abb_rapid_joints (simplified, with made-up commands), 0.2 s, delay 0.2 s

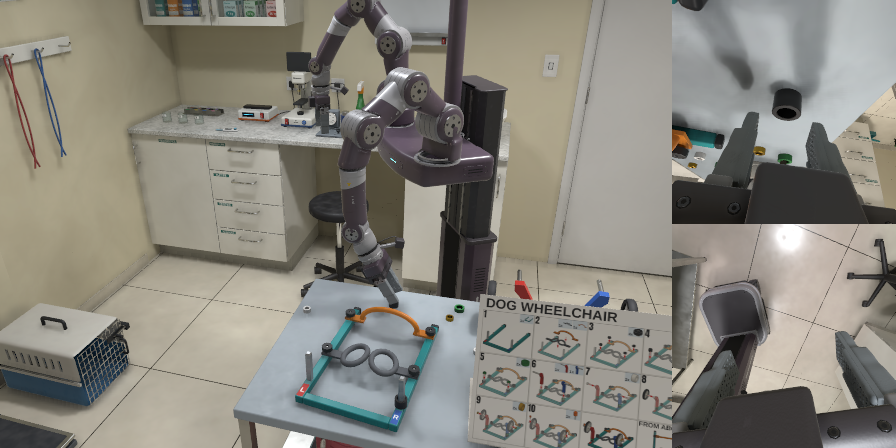R joints 42 3 27 117 0 33 -42, 279 -387 334, 0 0 -100, 0 -100 0, 94. L joints 18 48 62 72 -50 29 2, 227 331 43, -44 24 -86, -50 -87 1, 47. Torso joints 915. Base. Camera 653 1548 898, -19 -88 -44, -97 22 -2
T_ROB_R: MoveAbsJ [42.2,3.2,26.8,117.0,0.0,33.0,-42.2], v10, fine, tool0;
T_ROB_R: g_MoveTo 94.0;
T_ROB_L: MoveAbsJ [18.4,47.7,62.2,72.3,-50.2,29.0,2.1], v10, fine, tool0;
T_ROB_L: g_MoveTo 47.3;
Set_torso [914.5];
Set_base [0.0,0.0,0.0];

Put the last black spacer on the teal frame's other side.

T_ROB_L: MoveAbsJ [18.4,52.2,62.0,68.3,-51.1,28.6,3.0], v100, fine, tool0;
Set_base [0.0,0.1,0.0];
